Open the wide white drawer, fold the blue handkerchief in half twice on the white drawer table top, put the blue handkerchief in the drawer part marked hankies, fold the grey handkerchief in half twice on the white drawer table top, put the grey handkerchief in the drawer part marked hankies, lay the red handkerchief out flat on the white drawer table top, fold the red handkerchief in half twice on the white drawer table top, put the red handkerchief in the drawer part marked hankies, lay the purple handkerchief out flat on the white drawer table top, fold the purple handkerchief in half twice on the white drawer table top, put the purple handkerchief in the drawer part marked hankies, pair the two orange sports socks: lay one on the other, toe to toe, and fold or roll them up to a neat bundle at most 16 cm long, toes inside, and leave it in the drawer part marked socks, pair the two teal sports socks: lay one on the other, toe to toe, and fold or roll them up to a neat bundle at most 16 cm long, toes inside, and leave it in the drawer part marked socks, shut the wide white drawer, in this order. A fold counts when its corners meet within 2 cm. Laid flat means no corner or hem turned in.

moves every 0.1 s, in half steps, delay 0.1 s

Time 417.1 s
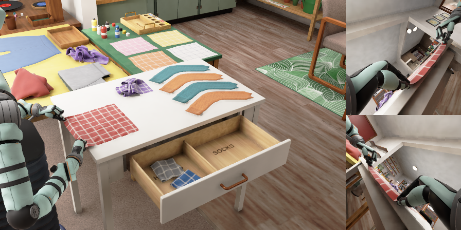C533 R409751564512564576511423563000t509534605i515539604m506536558e387723445 L374751617577564496436577504000t510464605i515458605m505463560e255716615

Rm500500497
Lm500500497
Rm500500498
Rm500500498 Lm500500497
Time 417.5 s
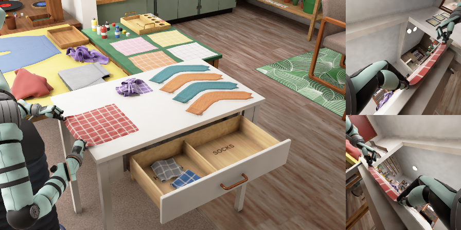C533 R409751564512564576511423563000t506537604i515537604m506537555e387723445 L374751617576564496436577504000t509463605i514458605m505463557e255716615

hold
Rm500501498 Lt507481493i503516492m500500498
Lm500500498
Lt508483494m500500498
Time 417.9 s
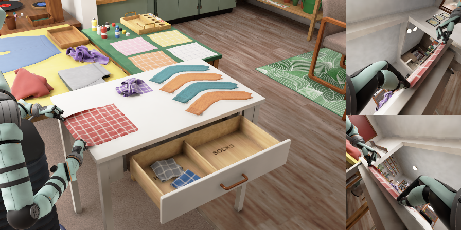C533 R409751564512564576511423563000t506537604i515537604m506537554e387723445 L374751617576564496436577504000t506459603i515466602m505462556e256716615

Lm500500498
hold
hold
Lm500501499
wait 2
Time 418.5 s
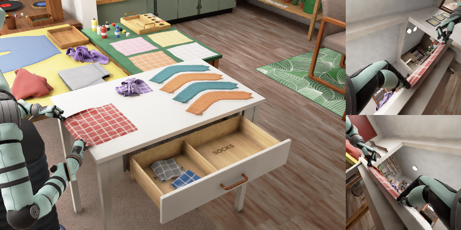C533 R409751564512564576511423563000t506537604i515537604m506538553e387723445 L374751617577564496436577504000t506458603i516468601m505460555e256716615

hold
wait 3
R502486501496502500500 L502488501499498506500
R506472505487506503500 L509472504498496513500
R511460510482510504500 L513460509500494518500
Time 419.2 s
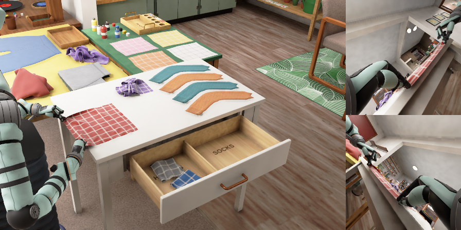C533 R410748564513566574512425565000t506537604i515537604m506538553e387723445 L375749617574567496433574503000t506457603i516469601m505459555e256715617

R513452513478512504500 L517452511500492522500
R514452516477512506500 L521450512499490524500e540486567
R516454517477512506500 L521452512499490524500e550484574
R519456516476512504500 L522456513499492524500e559486574
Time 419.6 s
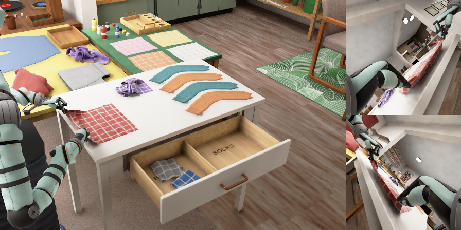C533 R413740567515577562520436574000t506537604i515537604m506538553e386726449 L379740620564577500423564499000t506457603i516469601m505459555e258712624

R521460517476514504500 L522460513499492524500e568488574
R521464517475514505500 L522464513501490525500
R521466517476514508500t508517494 L523468516499490524500
R521468520476516508500 L525470517498490526500
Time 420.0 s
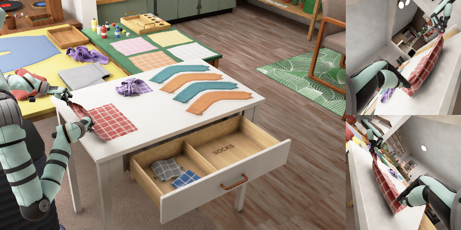C533 R418731570516587546530451582000t506538604i515537604m506538553e391731462 L384731623548587503413549492000t506457603i516469601m505459555e268709637

R523472521475516510500 L525472517498490526500
R526476520477516511500 L527474518496488525500
R526478520478516509500 L527476518496488525500
R520484514481512506500 L522482513499492520500
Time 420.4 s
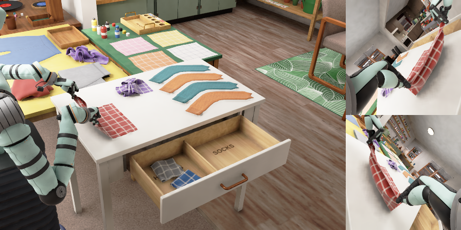C533 R423725575513595529543469585000t507543602i516531601m506538553e400732480 L389725628531595504406531484000t506457603i516469601m505459555e284705648

R513488509487508504500i501493496 L514488507500494513500
R505494503 L506494501
R499498497498502499500
hold
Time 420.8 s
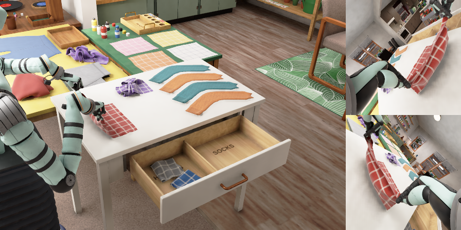C533 R427722578511598518550479584000t507543602i516530601m506538553e404731491 L393722630520598504404521479000t506457603i516469601m505459555e294702653

hold
hold
hold
R504498504494504504500 L505498503499498506500
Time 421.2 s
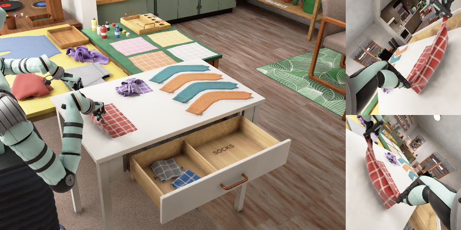C533 R427722577511598518550479584000t507543602i516530601m506539553e404731491 L393722630520598504404521479000t506457603i516469601m505459555e294703653

R513496511489508508500 L513494509496496513500
R522494518485512513500 L522494513495492520500
R528496521479514514500e533468568 L530494517495490524500
R530496521477514515500e548456560 L533496519495490524500
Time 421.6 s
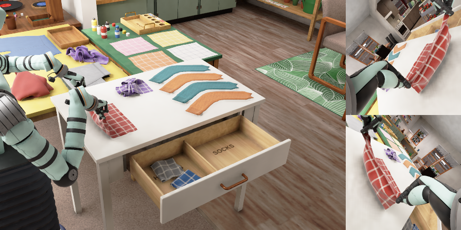C533 R430721580506599510556488582000t507543602i516530601m506539553e405729499 L396722632511599502404511475000t506457603i516469601m505459555e301700655

R530498521479516514500e556450550 L533498519493490523500
R531504522481516515500e556448541 L534502521492490525500
R532510521480516517500e553444538 L534510521492488525500
R532516521482516518500e547444535 L534518521493488523500
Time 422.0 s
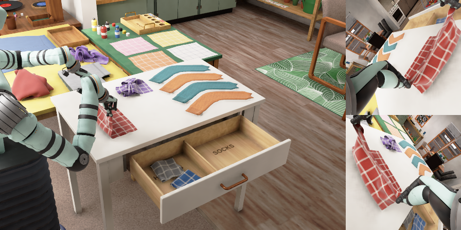C533 R438722586492599492566511574000t507543602i516530600m506539553e417718512 L404722638490599496406489467000t506457603i516469601m505459555e318693657

R532522521482516518500e535450538 L536522522491490522500
R532526521484512514500e524456541 L534526521492492521500
R530528521487508513500e526454538 L534528521493494519500
R528532521488506514500e529448532 L532532521494496517500
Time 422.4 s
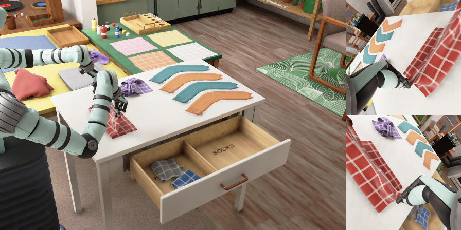C533 R445727590480596481571528565000t507543602i516530600m506539553e421711517 L411727643475596489412472462000t506457603i516470601m505459555e328692656

R529536519491504513500e522448536 L532536521495498515500
R528538516492502512500e516450539 L529538519494498513500
R522540513490500511500e513450542 L521542512494498513500
R516544508493500510500e505456545 L513546509496500512500
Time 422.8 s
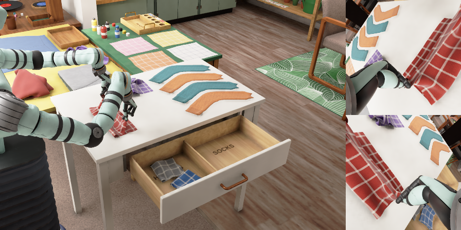C533 R452735595469591473569542559000t507543602i516530600m506539553e425703522 L418734648462591482417459462000t506457603i516470601m505459555e338692651

R511546505494500508500 L508546506497500510500
R504538502496500504500 L502538501497500505500
R497526496498500504500 L496526498498500504500
R494512495 L495512497
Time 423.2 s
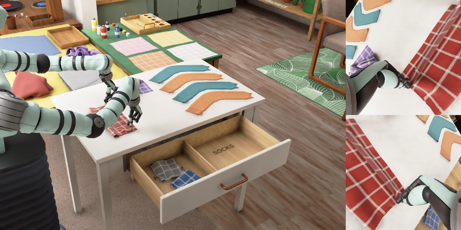C533 R456744598462586467566550556000t507543602i516530600m506539553e425698528 L421744650455587479421450464000t506457603i516470601m505459555e345694646

hold
hold
hold
R489488490 L496488496501500498500
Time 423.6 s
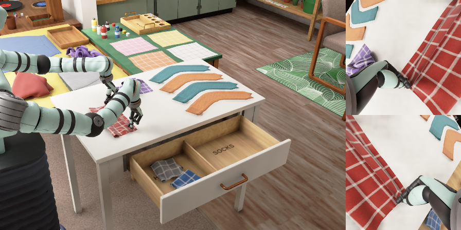C533 R456746598462586467566551556000t507543602i516530600m506539553e425697529 L421746650454586479422450464000t506457603i516470600m505459555e345694646

R484478487504498497500 L495478493502500496500
R477468484506498496500 L491468491504500493500
R474462480505500494500 L486462488504500493500
R472462479505500494500 L483460485504498493500
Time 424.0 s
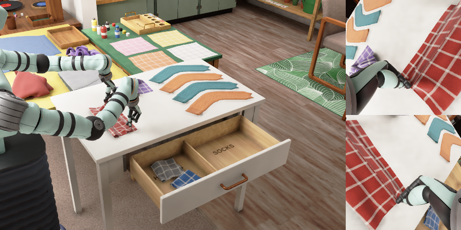C533 R454741597465588469566547558000t507543602i516530600m506539553e426701524 L420741649457588481420453463000t506457603i516470600m505459555e342693649

R472464479505500494500 L483462485502498492500
R472466479505500494500 L479466483503500490500
R470468479505500494500 L473470482504500491500
R469470478505500494500 L468470479504500493500
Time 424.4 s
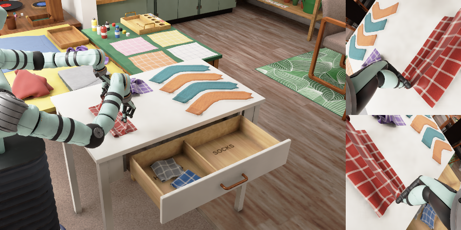C533 R449734594470591473569541560000t507543602i516530600m506539553e426704520 L417734647463591483417459462000t506457603i516470600m505459555e337692652

R469472478505500494500 L467472477504500493500
R472478479504500497500 L472480479503500495500
R481486484503500499500 L479486485502500496500
R489494490 L488492492
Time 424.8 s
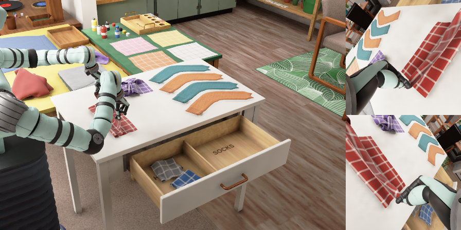C533 R443728590474594478571534562000t507543602i516530600m506539553e427707514 L411728643469594486415466460000t506457603i516470600m505459555e330691656

R494498495500500500500 L496498496
R496498496
hold
hold
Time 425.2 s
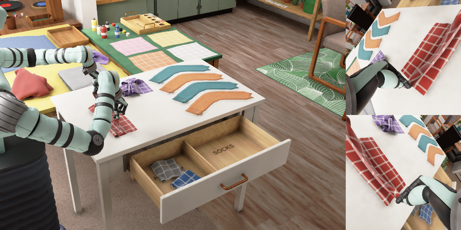C533 R442728589474594478571534562000t507543602i516530600m506539553e427707514 L410728642469594486415466460000t506457603i516470600m505459555e329691656

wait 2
R504504502499500502500 L505504503499500502500
R511510505496500503500 L516510508496500503500
R517516511495502506500 L522518513496500504500
R521520512494502508500 L526522515496500507500
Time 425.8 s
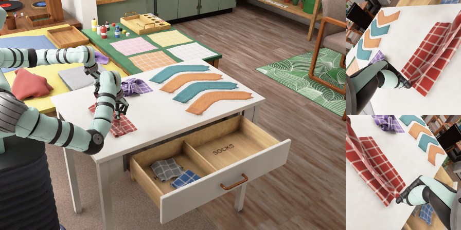C533 R444729590473593476570536562000t507543602i516530600m506539553e427706515 L412729643467593485415464461000t506457603i516470600m505459555e331691655

R521524512495500506500 L524526514496500507500
R517528511495500506500 L521528512496500507500
R514528507495500506500 L513530509498500508500
R513530506495500506500 L511530505499500506500
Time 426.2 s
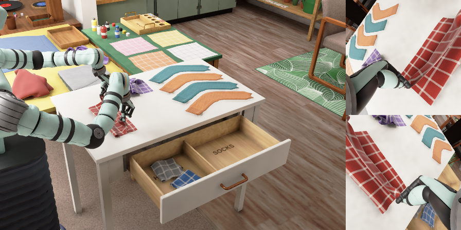C533 R449735594467590472568543559000t507543602i516530600m506539553e426703520 L417735647462590481418457462000t506457603i516470600m505459555e338692651

R508534506495500506500 L509532504497500505500
R507534504496502504500 L506534505497500505500
R504526502498500504500 L502528501498500504500
R499520497499500502500 L499520497498500504500
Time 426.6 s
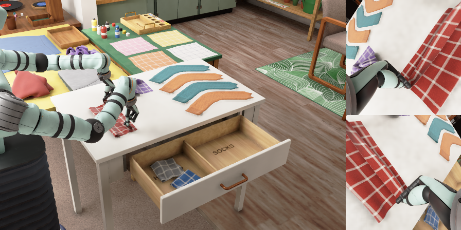C533 R452742596463587468566549557000t507543602i516530600m506539553e425701525 L420742649456588479420452464000t506457603i516470600m505459555e343693648

R496510494
R495500493500500500500 L496500496
hold
hold
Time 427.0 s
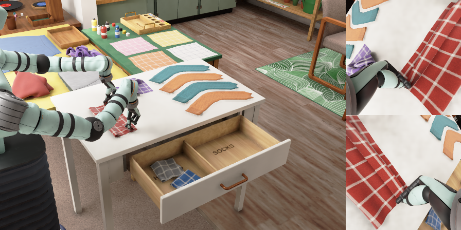C533 R453745597462586467566550556000t507543602i516530600m506539553e425700526 L420745649455587479421450464000t506457603i516470600m505459555e344694647

hold
R487488489504500497500 L488488492503500495500
R479478485505500494500 L480478486504498491500
R469468478509500491500 L471468481505498489500
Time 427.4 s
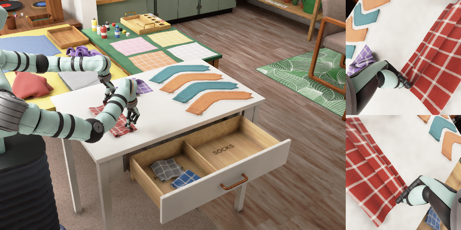C533 R452744596464588468566548557000t507543602i516530600m506539553e425701525 L419744649457588480420452463000t506457603i516470600m505459555e343694647

R463462475512500490500 L463462475507500486500
R462462472513500488500 L461462471508500484500
R459464471512498486500 L458464472509500482500
R458466468513494484500 L457466470510502480500e462512508
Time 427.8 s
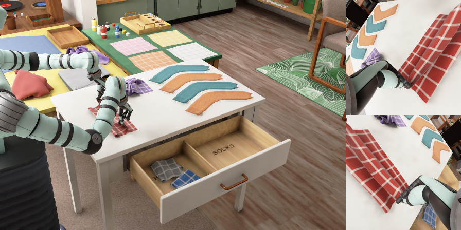C533 R444735591474594478571534562000t507543602i516530600m506539553e425709514 L411735643469594486415467460000t506457603i516470600m505459555e329694654

R456468467515492483500 L455468469509504478500
R455474469518492482500 L455474469509504478500
R456480467518492482500 L455482469509504478500
R458490468517488484500 L456490467509506478500
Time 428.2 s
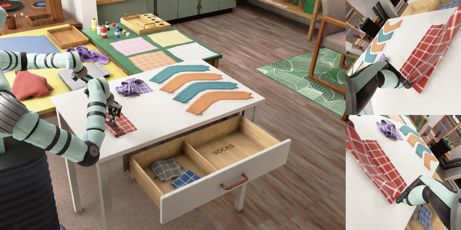C533 R437730586487599489571517569000t507543602i516530600m506539553e424713506 L403730638484599493410483461000t506457603i516470600m505459555e319696656

R458498468517484484500 L458498468509510478500
R460502469517482484500 L459502471509510478500
R462502470519482485500 L461502471509510478500
R470502476515486487500 L470502476507508481500
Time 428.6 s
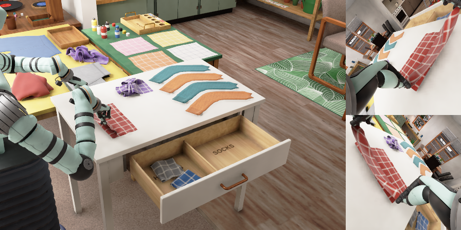C533 R429729579501600502563498578000t507543602i516530600m506539553e420719495 L395729632502600501406502467000t506457603i516470600m505459555e305700655

R478502482511490492500 L478500482504506487500
R487502489 L489502490501504494500
L497502496
hold
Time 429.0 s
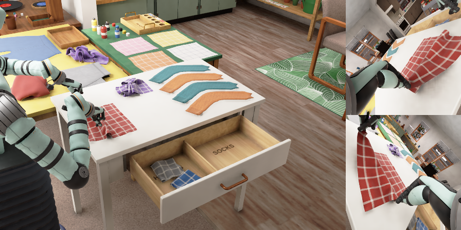C533 R425729577506599509558489581000t507543602i516530600m506539553e418721487 L392729629511599503405511471000t506457603i516470600m505459555e297702654

Rt506494502i498512505m500498504
Rm500498506
Rm500498507
Rm500500506
